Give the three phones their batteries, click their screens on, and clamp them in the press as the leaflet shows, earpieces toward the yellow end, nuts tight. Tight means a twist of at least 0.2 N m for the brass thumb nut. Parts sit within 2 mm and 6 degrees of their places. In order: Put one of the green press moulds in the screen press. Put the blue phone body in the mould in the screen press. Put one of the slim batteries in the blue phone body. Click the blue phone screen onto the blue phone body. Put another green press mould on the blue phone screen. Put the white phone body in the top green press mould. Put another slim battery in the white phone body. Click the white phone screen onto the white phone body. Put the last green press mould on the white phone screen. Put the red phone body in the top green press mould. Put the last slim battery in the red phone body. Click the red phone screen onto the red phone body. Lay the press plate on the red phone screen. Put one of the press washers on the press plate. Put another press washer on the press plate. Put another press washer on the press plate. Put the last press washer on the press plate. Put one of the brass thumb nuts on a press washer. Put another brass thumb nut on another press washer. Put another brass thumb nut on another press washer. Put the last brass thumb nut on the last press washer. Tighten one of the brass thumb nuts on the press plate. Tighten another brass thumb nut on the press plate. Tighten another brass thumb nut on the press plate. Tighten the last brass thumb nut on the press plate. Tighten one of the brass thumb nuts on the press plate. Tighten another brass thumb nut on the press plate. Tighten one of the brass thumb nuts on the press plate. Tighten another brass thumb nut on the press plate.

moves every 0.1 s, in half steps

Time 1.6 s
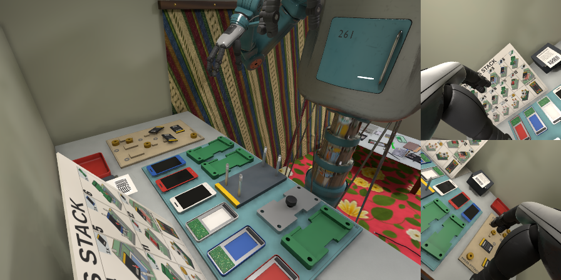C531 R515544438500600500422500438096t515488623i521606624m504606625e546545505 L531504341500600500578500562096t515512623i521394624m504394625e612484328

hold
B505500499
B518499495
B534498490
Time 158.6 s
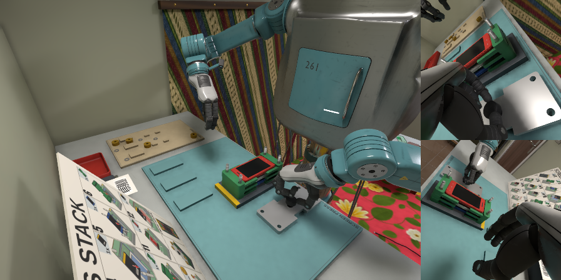C531 R500573399500600500526500404035t515521624i521572625m504572625e499536491 L551601347500600500577500436011t517472607i518436608m506456568e637562318

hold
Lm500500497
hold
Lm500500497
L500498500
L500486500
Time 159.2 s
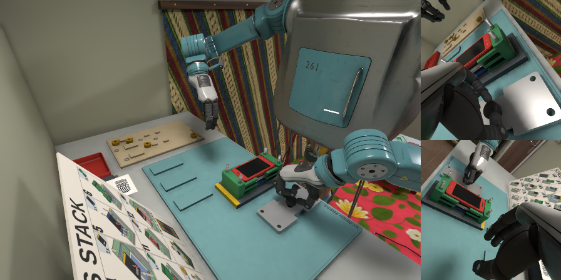C531 R500573399500600500526500404035t515521624i521572625m504572625e499536491 L551601347500600500577500436011t517472607i518436608m506456564e637562318

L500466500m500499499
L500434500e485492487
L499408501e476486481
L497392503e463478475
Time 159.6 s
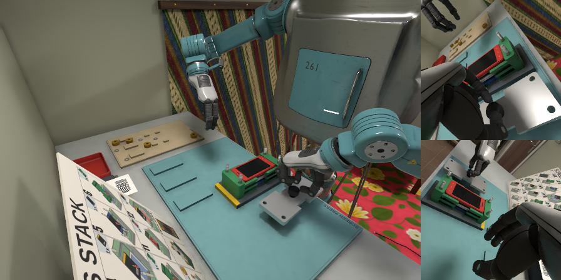C531 R500573399500600500526500404035t515521624i521572625m504572625e498536491 L551589347500600500577500436002t518467605i519444605m506455563e634561316

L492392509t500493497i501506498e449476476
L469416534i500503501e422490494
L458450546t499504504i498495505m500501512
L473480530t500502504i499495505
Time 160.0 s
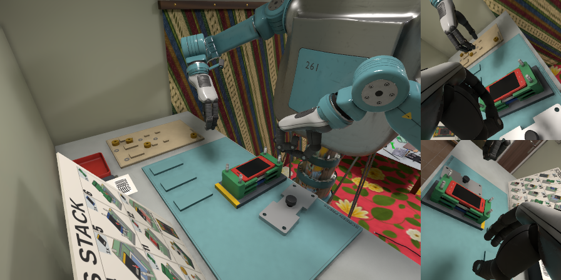C531 R500573399500600500526500403035t515521624i521572625m504572625e498536491 L545571352500600500577500436000t518462603i519448605m507456565e620558313

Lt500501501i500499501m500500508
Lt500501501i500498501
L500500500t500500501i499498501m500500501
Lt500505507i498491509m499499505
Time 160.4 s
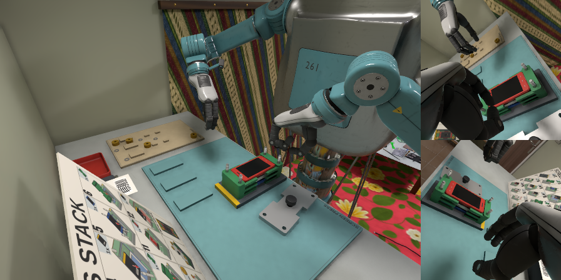C531 R500573399500600500526500404035t515521624i521572625m504572625e498536491 L545570353500600500577500436000t518464606i519444608m507456573e619558314

Lt500520516i497477517m498492528
Lt501537517i503461516m498467546
Lt498540510i506461506m498446543
Lt498526503i506478500m501452523
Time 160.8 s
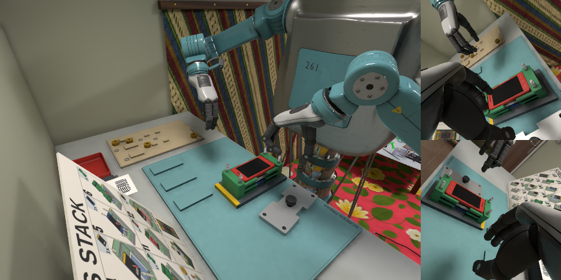C531 R500573399500600500526500404035t515521624i521572625m504572625e498536491 L544570353500600500577500436066t518497625i520405626m504428620e618558314

Lt498513499i504493499
Lt499506499i502498500m502485500
Lt499504499i501497500
hold
